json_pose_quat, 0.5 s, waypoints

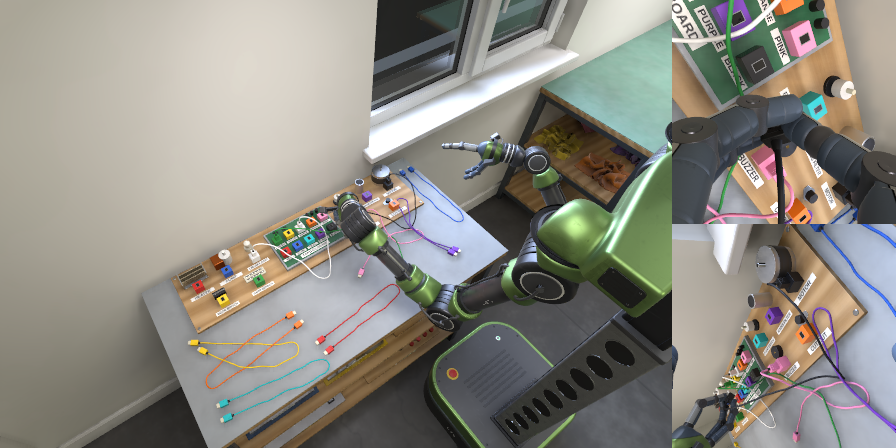R 562 -69 1024, 69 37 -62, -44 -46 -77, 126, tips 0 -75 145, 12 74 146, -12 74 146. L 655 345 945, 52 -8 -85, 75 -44 50, 0, tips 0 7 144, 12 2 142, -12 -18 148. Base. Camera -48 812 1995, 51 -33 -79, -56 -83 -2
{"right": {"position": [0.562, -0.069, 1.024], "rotation": [0.350, -0.815, 0.381, -0.259], "gripper": 0.126, "thumb": [0.000, -0.075, 0.145], "index": [0.012, 0.074, 0.146], "middle": [-0.012, 0.074, 0.146]}, "left": {"position": [0.655, 0.345, 0.945], "rotation": [0.176, 0.824, 0.497, 0.207], "gripper": 0.000, "thumb": [0.000, 0.007, 0.144], "index": [0.012, 0.002, 0.142], "middle": [-0.012, -0.018, 0.148]}, "base": [0.000, 0.000, 0.000]}

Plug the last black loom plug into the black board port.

{"right": {"middle": [-0.012, 0.074, 0.147]}, "left": {"position": [0.685, 0.356, 0.923], "rotation": [0.158, 0.851, 0.500, 0.023], "thumb": [0.000, -0.004, 0.139], "index": [0.012, 0.005, 0.140], "middle": [-0.012, 0.007, 0.136]}}
